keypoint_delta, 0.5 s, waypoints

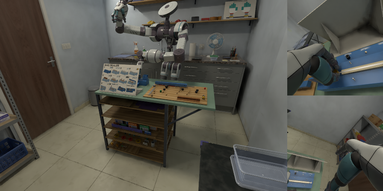R -244 -100 1715, 0 100 0, -63 0 -78, 119, tips 21 -14 152, 30 130 154, 6 130 155. L -69 482 1606, 1 100 -1, 8 0 100, 11, tips 21 -43 153, 33 -73 155, 9 -75 154. Base. Camera 1395, -2 41 91, 100 4 0

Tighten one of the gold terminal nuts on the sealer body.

R501499500499501500499501500t500500500 L502499498509501484488501515t501488496i499507498m499504498 B500500500
